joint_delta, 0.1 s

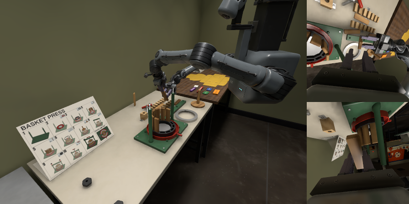R joints 65 76 -88 111 -10 23 66, 511 -206 185, 41 85 -33, -90 44 1, 29. L joints 113 -1 -116 65 -43 52 -27, 532 -133 272, -22 -47 -85, -36 -77 52, 30. Torso joints 348. Base. Camera 516 904 664, 7 -90 -44, -100 -7 -2

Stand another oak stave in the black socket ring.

R487493503513528494494471 L500500500499500500500500 B500500500
